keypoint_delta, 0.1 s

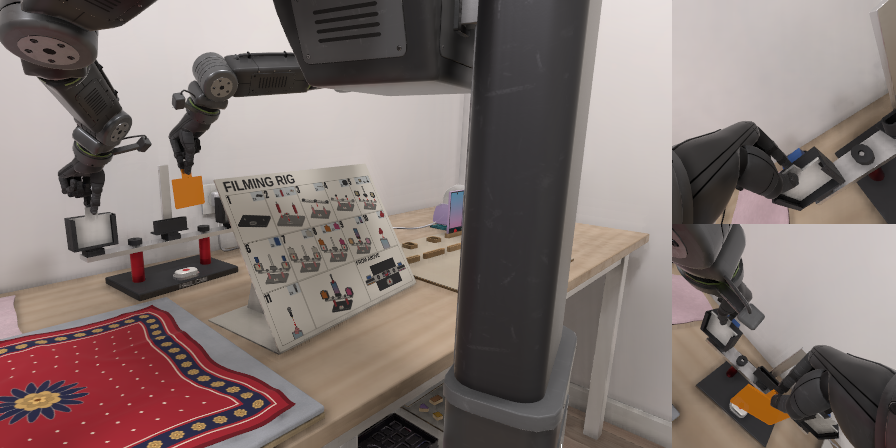R -310 92 922, 0 100 0, -79 0 61, 0, tips 13 32 104, 14 43 106, 5 37 55, -8 35 49, -18 34 45. L -482 163 866, -6 100 4, 81 7 -58, 1, tips 13 -29 104, 13 -47 106, 5 -37 55, -9 -35 49, -18 -34 45. Base. Camera 356, 0 22 98, 100 -1 0

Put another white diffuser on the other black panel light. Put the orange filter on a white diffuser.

R500500500t501507498i501493498m500500500r500500500l500500500 L500474498506500496495499505t500504500i499493500m500500502r500501504l500500503 B500500500
